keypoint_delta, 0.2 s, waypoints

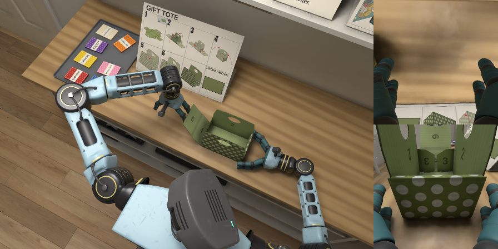R 245 1096 404, -89 17 42, 43 0 90, 112, tips 19 -75 126, 19 75 126, -19 75 126, -19 -74 126. L -42 1035 540, 0 100 0, -90 0 44, 112, tips 19 66 131, 19 -66 131, -19 -66 131, -19 66 131. Base. Camera 1929, 1 91 42, 100 -1 0

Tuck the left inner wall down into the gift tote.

R500500500502500504498500496t500513505i500487505m500488505r500513505 L500500500504500498496500502t500499500i500500499m500501500r500500500 B500500500
